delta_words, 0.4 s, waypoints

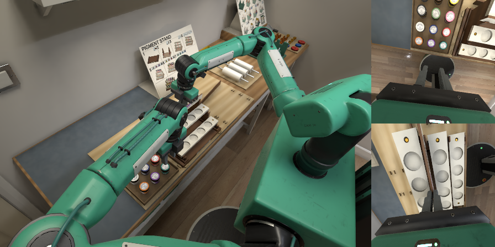R 40 658 690, -1 100 0, 77 0 -64, 4. L -8 614 401, 0 100 0, 64 0 77, 30. Camera 832, 6 74 67, 100 -8 0

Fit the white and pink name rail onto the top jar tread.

R down 4 tipaway 0 open 10 L right 0 tipaway 0
